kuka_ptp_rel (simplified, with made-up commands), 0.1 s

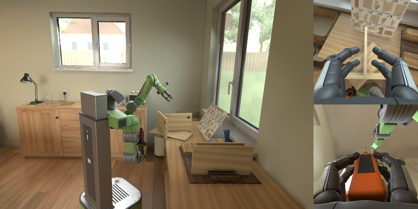R joints -39 -9 59 20 -126 -141 -120, 391 60 712, 0 2 100, -70 -71 1, 28, tips 18 -21 144, 18 23 145, -18 27 146, -18 -24 145. L joints -43 93 48 11 46 -140 150, 540 -177 1073, 58 -35 -73, -51 -86 0, 30, tips 19 23 146, 18 -23 146, -18 -23 146, -18 23 146. Torso joints 260. Base. Camera -709 -1262 1362, 69 69 -20, 71 -70 1

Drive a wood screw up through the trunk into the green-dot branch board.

R: PTP_REL {A1 -0.01, A2 -0.10, A3 0.16, A4 -0.09, A5 0.05, A6 -0.07, A7 0.04}
R: GRIP(13.7)
L: PTP_REL {A1 -0.04, A2 -0.05, A3 0.04, A4 0.15, A5 0.16, A6 -0.26, A7 0.19}
SET_torso({t1 -9.2})
